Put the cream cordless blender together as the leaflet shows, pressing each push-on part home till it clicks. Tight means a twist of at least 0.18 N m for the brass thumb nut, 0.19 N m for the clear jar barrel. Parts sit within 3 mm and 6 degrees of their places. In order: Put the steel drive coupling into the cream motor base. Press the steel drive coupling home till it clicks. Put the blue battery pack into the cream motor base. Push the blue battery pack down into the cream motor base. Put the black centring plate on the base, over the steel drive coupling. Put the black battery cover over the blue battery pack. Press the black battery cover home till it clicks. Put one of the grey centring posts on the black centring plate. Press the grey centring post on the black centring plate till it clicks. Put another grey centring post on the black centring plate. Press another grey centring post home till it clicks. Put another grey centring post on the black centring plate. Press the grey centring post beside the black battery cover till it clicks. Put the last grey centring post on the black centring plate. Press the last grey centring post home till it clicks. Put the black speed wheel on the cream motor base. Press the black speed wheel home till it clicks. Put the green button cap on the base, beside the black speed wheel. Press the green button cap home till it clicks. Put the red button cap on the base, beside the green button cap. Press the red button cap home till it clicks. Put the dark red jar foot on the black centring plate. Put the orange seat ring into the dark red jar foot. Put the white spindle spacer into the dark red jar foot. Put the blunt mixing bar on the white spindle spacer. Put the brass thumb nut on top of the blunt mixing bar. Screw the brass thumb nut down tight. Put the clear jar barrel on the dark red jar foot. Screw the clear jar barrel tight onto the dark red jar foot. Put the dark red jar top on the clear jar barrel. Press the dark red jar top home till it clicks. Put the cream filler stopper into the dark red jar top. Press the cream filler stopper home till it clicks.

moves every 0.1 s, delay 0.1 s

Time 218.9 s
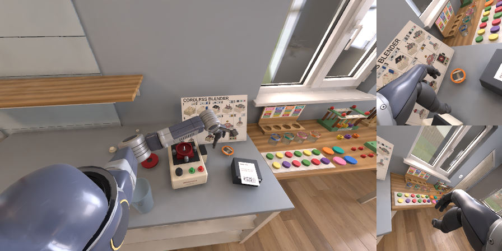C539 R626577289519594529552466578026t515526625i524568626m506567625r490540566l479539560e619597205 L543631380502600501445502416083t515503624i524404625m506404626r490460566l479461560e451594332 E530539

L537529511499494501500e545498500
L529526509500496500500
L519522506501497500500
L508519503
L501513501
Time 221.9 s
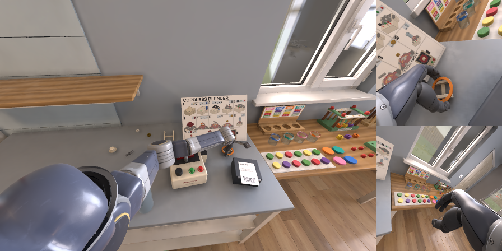C539 R626577289519594529552466578026t515526625i524568626m506567625r490540566l479539560e619597205 L560656386500600500452500412067t515495624i524413625m506412626r490460566l478461560e475597330 E530539

Lt500499500i500501500m501500500
Lt500493500i500503500m500502499r500500499l501500499
Lt501487500i499506500m500504499r500500497l501500497
Lt501484500i499508500m500506499
Lr500500497l501500497
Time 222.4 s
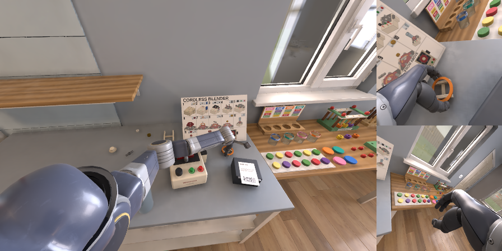C539 R626577289519594529552466578026t515526625i524568626m506567625r490540566l479539560e619597205 L560656386500600500452500412065t515494624i524414625m506414625r490460564l479461558e475597330 E530539

Lt501485499i499509500m500507499r500500497l501500497
hold
Lr500500497l500500498
L498498500r500500497l500500498
L497488499
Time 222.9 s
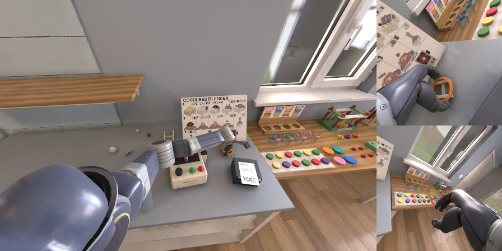C539 R626577289519594529552466578026t515526625i524568626m506567625r490540566l479539560e619597205 L560656386500600500452500412064t515493624i524414625m506414625r491460560l479461554e475597330 E530539

L493476498e491491507
L481467496r499499498l500499499
L470463494500499500500
L463464492499498500500
L460466490i500509500r500499499l500499499
